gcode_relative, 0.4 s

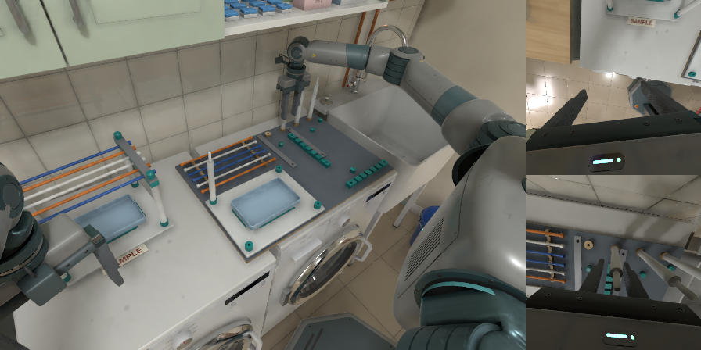R 687 -484 108, 0 1 -100, -31 -95 -1, 44. L 533 434 265, 0 0 -100, 0 -100 0, 128. Base. Camera 232 421 736, 37 -61 -70, -81 -58 7

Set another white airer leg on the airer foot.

T1 G91 G1 X12.9 Y-4.3 Z-0.2 A-0.2 B-0.2 C0.0 S44.3
